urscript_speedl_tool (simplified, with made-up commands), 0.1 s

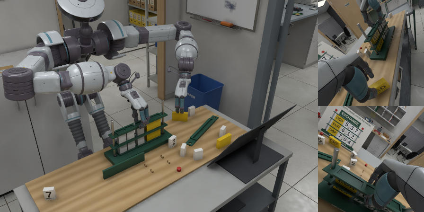R -98 816 1235, 1 100 -1, 62 -2 -79, 39, tips 21 28 153, 30 86 154, 6 87 155. L 115 890 1486, 1 100 0, 14 0 99, 33, tips 21 -31 153, 30 -84 155, 6 -85 155. Base. Camera 988, 0 51 86, 100 0 0

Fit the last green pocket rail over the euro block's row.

right: speedl(in_tool([-0.034, 0.028, -0.096, 0.00, -0.05, 0.08]), a=5)
right: rq_move(175)
right: set_thumb([0.000, 0.000, 0.000])
right: set_index([0.000, 0.000, 0.000])
right: set_middle([0.000, 0.000, 0.000])
left: speedl(in_tool([0.000, 0.000, 0.000, 0.00, 0.00, 0.00]), a=5)
left: rq_move(184)
left: set_thumb([0.000, 0.000, 0.000])
left: set_index([0.000, 0.000, 0.000])
left: set_middle([0.000, 0.000, 0.000])
set_base([0.000, 0.000, 0.00])
